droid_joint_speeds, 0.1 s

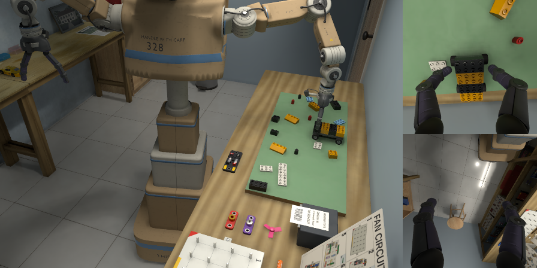R joints -38 147 45 85 -84 42 37, 404 -369 404, 0 0 -100, 0 100 0, 126, tips 0 -74 146, 0 74 147. L joints 55 113 -106 99 -40 6 61, 59 641 90, 0 0 -100, -96 27 0, 72, tips 0 44 146, 0 -44 147. Torso joints 587. Base. Camera 1374 271 892, -82 -10 -57, -12 99 0

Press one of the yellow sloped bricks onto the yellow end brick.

[0.00, 0.01, 0.00, -0.01, 0.00, 0.00, 0.00, 0.00, 0.000, 0.000, 0.000, 0.000, 0.000, 0.000, -0.18, 0.21, -0.01, 0.34, 0.19, -0.11, -0.85, 0.43, 0.000, 0.000, 0.000, 0.000, 0.000, 0.000, 0.000, 0.000, 0.000, 0.00]
